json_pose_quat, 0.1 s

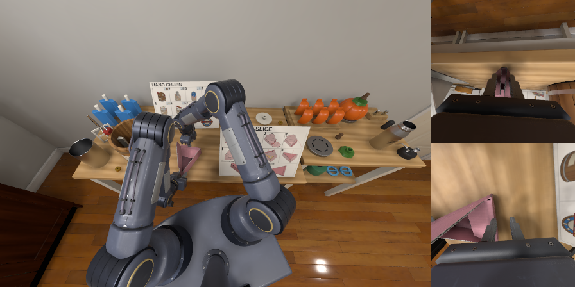R 542 -41 69, 8 -2 -100, 85 -53 8, 29. L 384 51 28, 62 -38 -69, 52 85 0, 26. Base. Camera 40 -23 779, 52 -18 -83, -33 -94 0
{"right": {"position": [0.542, -0.041, 0.069], "rotation": [0.030, 0.873, 0.486, 0.029], "gripper": 0.029}, "left": {"position": [0.384, 0.051, 0.028], "rotation": [0.380, 0.251, 0.884, -0.106], "gripper": 0.026}, "base": [0.000, 0.000, 0.000]}

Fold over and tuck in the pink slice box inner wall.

{"right": {"position": [0.542, -0.042, 0.075], "rotation": [0.026, 0.873, 0.486, 0.020], "gripper": 0.036}, "left": {"position": [0.384, 0.050, 0.027], "rotation": [0.379, 0.251, 0.884, -0.107], "gripper": 0.022}}
